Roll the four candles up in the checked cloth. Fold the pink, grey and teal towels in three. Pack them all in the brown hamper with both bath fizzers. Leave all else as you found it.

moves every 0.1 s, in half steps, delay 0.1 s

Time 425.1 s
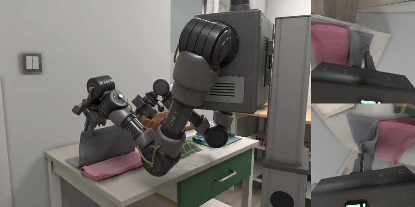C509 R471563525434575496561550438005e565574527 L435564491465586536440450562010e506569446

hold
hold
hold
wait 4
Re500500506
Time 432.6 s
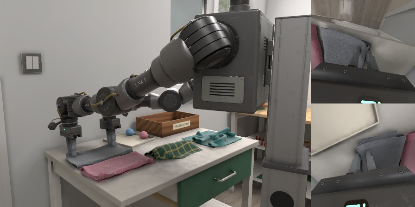C509 R448594549508599492569488429019e518537536 L411594515504600496430505571022e467528467

R489488511508500507500 L488488513509500510500
R489482511509500510500 L489482511509500510500
R493474508510500513500 L493474508509500510500
R499466504508500516500 L497464503511500509500
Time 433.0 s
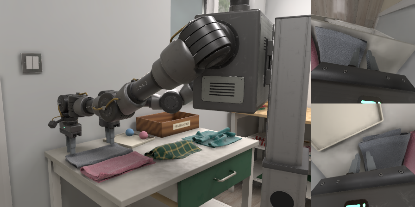C509 R446591551502600497570497429019e519538537 L409591517497600502430497572022e469532466

R503458499508500518500 L503456499511500509500
R506458496506500517500 L504458495508500507500
R505466493503498514500 L504466495506500507500
R503480497 L503480497
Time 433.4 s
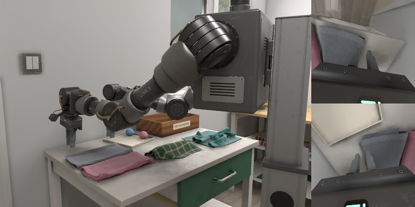C509 R446583551489599502570509429019e524545538 L409583517491599509431487571022e473539463

hold
L500500500
hold
hold
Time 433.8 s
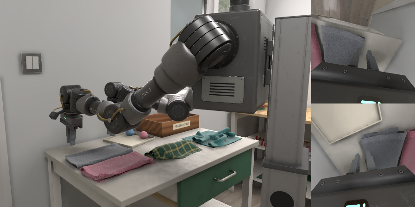C509 R446581550488599502570510429019e526546539 L410581517490599510431486571022e474541462

hold
hold
Le493494497
hold
Le484488496
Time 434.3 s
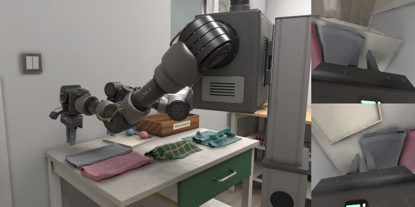C509 R446581550488599502570510429019e526546539 L410581517490599510431486571022e473540462

L500500500e482484497
Le480480496
Le479476498
L500500500500500500500e475474497
